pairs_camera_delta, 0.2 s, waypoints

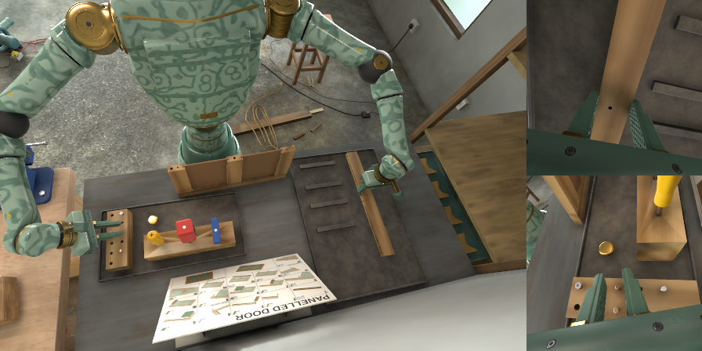R -438 160 825, 56 6 83, 42 84 -34, 22. L 380 49 1016, -12 42 90, -97 12 -19, 39. Base. Camera 961, 11 -42 -90

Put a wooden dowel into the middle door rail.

R: position x=-2 y=+9 z=+20 | L: position x=+0 y=+0 z=-1 rotation rx=-0.1 ry=+0.1 rz=-0.1 grip=-10 | base forward=+0 left=+0 turn_left=+0.0
